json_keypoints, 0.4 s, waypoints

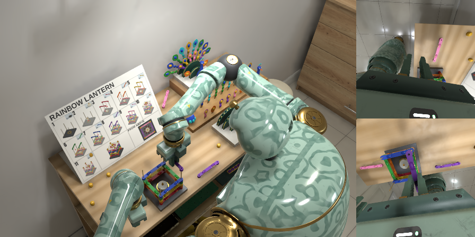R 412 42 154, 0 1 -100, -14 -99 -1, 11. L 379 277 130, 0 0 -100, 94 -35 0, 22. Base. Camera -29 555 1166, 42 -50 -76, -77 -64 0
{"right": {"points": [412.1, 41.3, 273.8, 414.4, 57.2, 153.9, 410.0, 26.7, 153.7]}, "left": {"points": [378.6, 276.5, 250.1, 398.3, 269.7, 130.1, 358.9, 284.2, 130.1]}, "base": [0.0, 0.0, 0.000]}

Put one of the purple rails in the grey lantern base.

{"right": {"points": [412.0, 41.4, 260.5, 413.5, 52.0, 140.5, 410.7, 32.2, 140.4]}, "left": {"points": [379.1, 277.1, 250.4, 398.7, 270.0, 130.4, 359.3, 284.2, 130.4]}, "base": [0.2, 0.4, 0.000]}
